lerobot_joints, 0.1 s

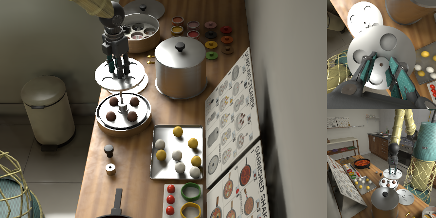R joints 139 2 10 103 -13 -37 -12, 748 -142 205, 0 1 -100, 49 -87 -1, 35. Torso joints 743. Camera 621 -1546 1348, 14 70 -70, 97 -24 -5
{"j1.pos": 138.6, "j2.pos": 1.8, "j3.pos": 10.4, "j4.pos": 102.8, "j5.pos": -12.9, "j6.pos": -37.1, "j7.pos": -12.2, "grip.pos": 31, "t1.pos": 743.0}

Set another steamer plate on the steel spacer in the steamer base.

{"j1.pos": 139.3, "j2.pos": 3.4, "j3.pos": 9.0, "j4.pos": 104.0, "j5.pos": -13.9, "j6.pos": -36.8, "j7.pos": -13.6, "grip.pos": 23, "t1.pos": 743.1}
